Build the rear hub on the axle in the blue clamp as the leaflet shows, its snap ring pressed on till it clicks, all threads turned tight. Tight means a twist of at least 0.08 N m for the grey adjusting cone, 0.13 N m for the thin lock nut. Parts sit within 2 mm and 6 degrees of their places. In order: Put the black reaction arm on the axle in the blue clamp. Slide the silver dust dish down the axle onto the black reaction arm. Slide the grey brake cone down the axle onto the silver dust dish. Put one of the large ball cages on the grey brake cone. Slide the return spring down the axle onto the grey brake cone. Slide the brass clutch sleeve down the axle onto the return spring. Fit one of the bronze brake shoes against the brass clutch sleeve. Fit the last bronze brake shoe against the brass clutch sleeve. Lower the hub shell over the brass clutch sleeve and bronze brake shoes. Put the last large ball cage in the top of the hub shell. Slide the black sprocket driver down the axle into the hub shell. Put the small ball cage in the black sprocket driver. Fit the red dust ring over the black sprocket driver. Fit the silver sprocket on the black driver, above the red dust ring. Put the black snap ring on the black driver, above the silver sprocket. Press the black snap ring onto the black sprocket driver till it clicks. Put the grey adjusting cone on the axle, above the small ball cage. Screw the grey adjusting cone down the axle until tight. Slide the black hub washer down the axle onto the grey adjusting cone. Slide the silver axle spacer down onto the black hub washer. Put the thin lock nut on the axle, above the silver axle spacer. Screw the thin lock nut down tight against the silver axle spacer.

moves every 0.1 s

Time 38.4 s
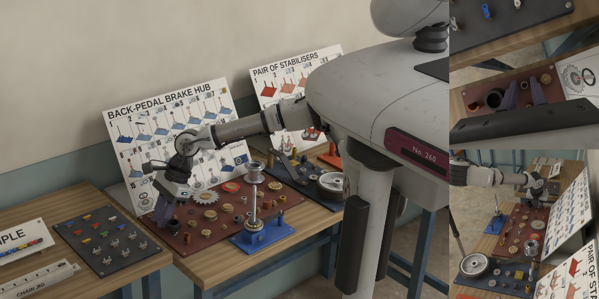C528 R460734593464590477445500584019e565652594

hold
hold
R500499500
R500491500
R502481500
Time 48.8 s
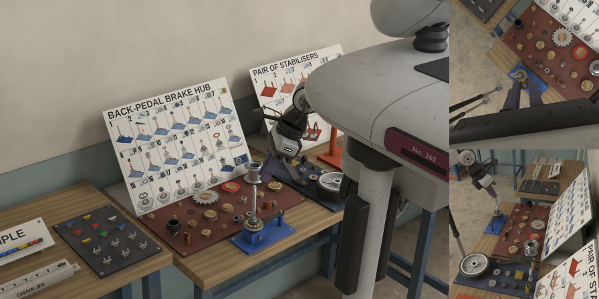C528 R526693583458591497494500600017e637628562

R495491490
hold
R500500500500500500500
hold
R499500499
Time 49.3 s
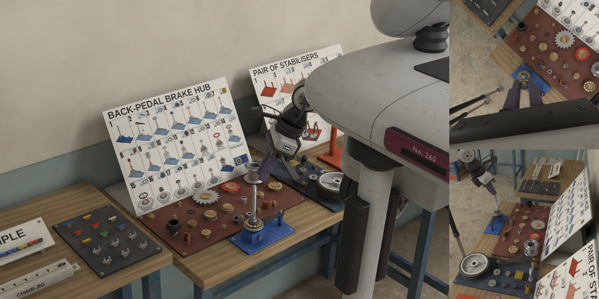C528 R525692582457590497494501600017e636627562

R493501495
R487503491501500500500
R488505491
R493506495
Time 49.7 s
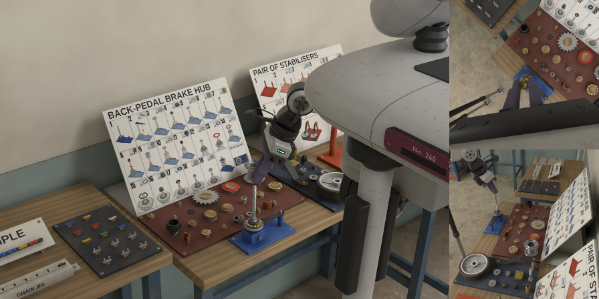C528 R521693579457590497494500600017e633625565

R498506498
R499508499
R500515499
R500524500
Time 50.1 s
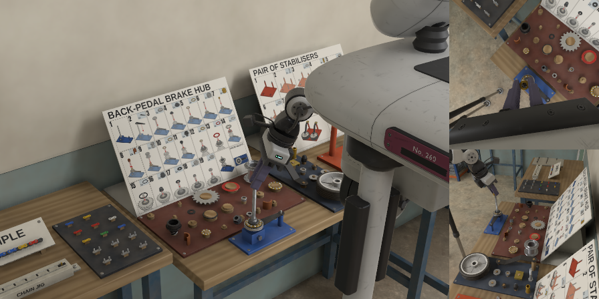C528 R520697579457590497494500600017e632626566

R500531500
R501535500
R501536500
R500533500
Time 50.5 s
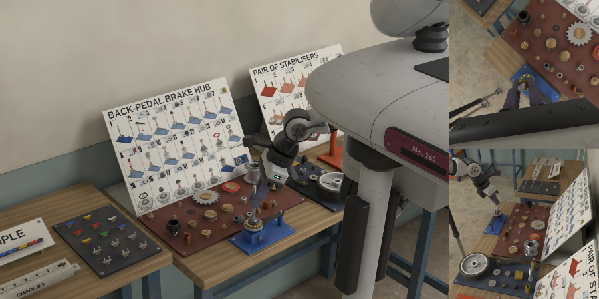C528 R520711579457590497494500600017e631632569

R500524500
R500514500
R501506500
hold
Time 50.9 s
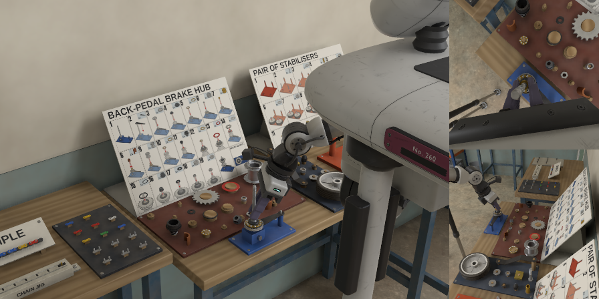C528 R520717579457590497494500600017e630635571

hold
R500501500500500500510
hold
hold
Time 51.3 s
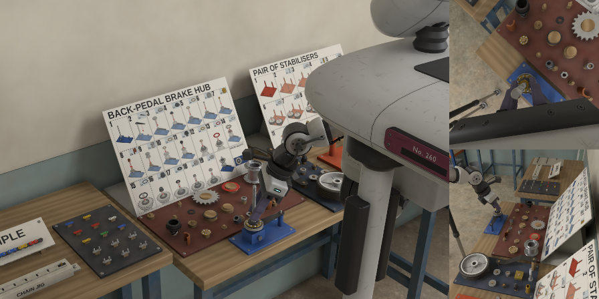C528 R520718579457590497494500600027e630635571

hold
R500495500
R500486500
R500473500
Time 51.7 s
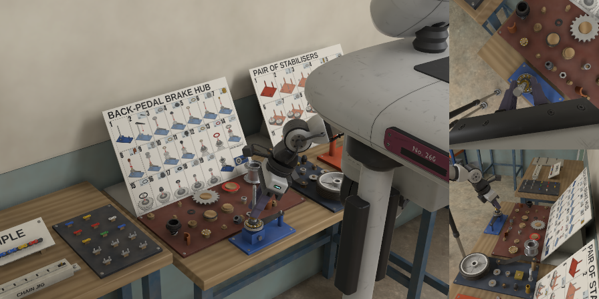C528 R520715579457590497494500600027e630634571

R500461500
R495458500500499499500
R487465499500497496500
R476484497501495493511e467491522
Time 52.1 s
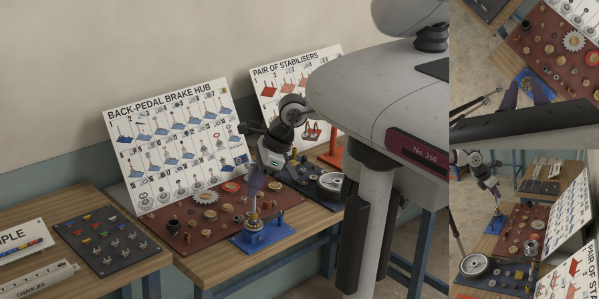C528 R517699578460592497492500600027e629626569

R466509496502493490500e449506537
R461526496502492488500
R460532496502491487500
R461531496503491488500
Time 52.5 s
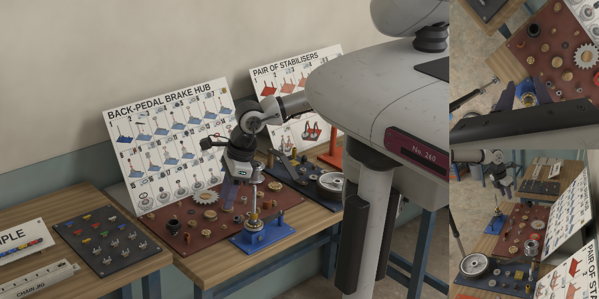C528 R501709577477597495480500598038e605627584

R461530496503492488500
R461530496504492489500
R462530496504492489500
R467526497504493491500
